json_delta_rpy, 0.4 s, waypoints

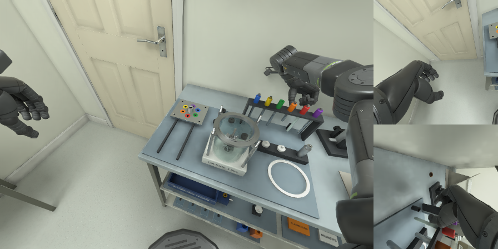R 468 -576 899, -63 10 -77, -5 -100 -8, 20, tips 15 23 125, 15 71 125, 6 44 74, -10 40 66, -22 40 59. L 414 247 1057, 0 0 -100, -100 -9 0, 39, tips 15 -20 125, 21 -74 126, 4 -74 125, -12 -75 122, -27 -77 109. Base. Head -13 41. Camera 133 -19 1300, 65 -16 -74, -22 -98 3

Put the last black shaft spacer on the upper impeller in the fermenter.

{"right": {"position": {"x": -10.9, "y": 9.3, "z": -36.8}, "rotation": {"roll": 0.0, "pitch": -0.2, "yaw": 0.1}, "thumb": {"thumb_x": 0.1, "thumb_y": 1.0, "thumb_z": 0.0}, "index": {"index_x": -0.1, "index_y": -0.9, "index_z": 0.0}, "middle": {"middle_x": -0.2, "middle_y": 0.1, "middle_z": 0.0}, "ring": {"ring_x": 0.0, "ring_y": -0.4, "ring_z": -0.5}, "little": {"little_x": 0.1, "little_y": 0.0, "little_z": 0.0}}, "left": {"position": {"x": -0.1, "y": -0.2, "z": 0.0}, "thumb": {"thumb_x": 0.1, "thumb_y": 0.3, "thumb_z": 0.0}, "index": {"index_x": 0.0, "index_y": -0.2, "index_z": 0.0}, "middle": {"middle_x": 0.0, "middle_y": -0.2, "middle_z": 0.1}, "ring": {"ring_x": 0.0, "ring_y": -0.2, "ring_z": 0.0}, "little": {"little_x": -0.1, "little_y": -0.5, "little_z": 0.0}}, "head": {"pan": 0.1, "tilt": 0.0}}
